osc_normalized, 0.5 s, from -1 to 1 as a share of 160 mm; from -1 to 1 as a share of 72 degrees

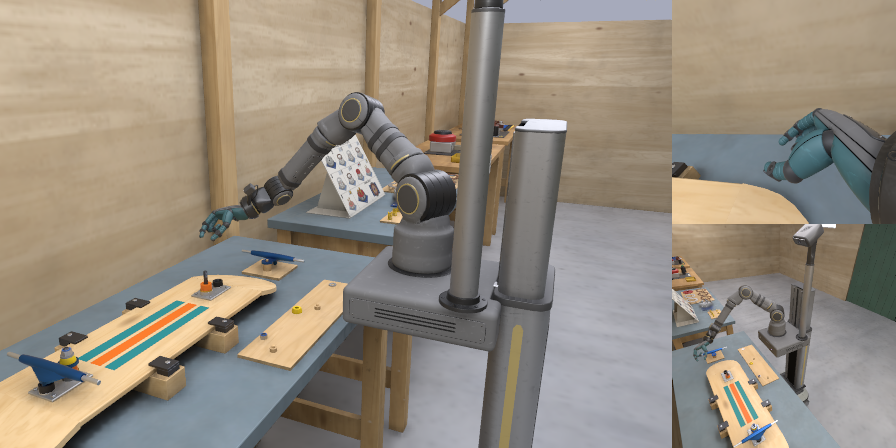R 615 29 138, 17 77 -61, 98 -21 0, 18, tips 13 18 104, 13 61 105, 6 37 62. Base. Camera -192 1079 559, 38 -88 -29, -92 -40 1

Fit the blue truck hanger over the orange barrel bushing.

[0.002, -0.002, -0.002, 0.000, 0.000, 0.000, -0.16, -0.001, -0.123, 0.007, 0.025, 0.140, 0.002, -0.014, 0.100, 0.214, 0.000, 0.000, 0.000]
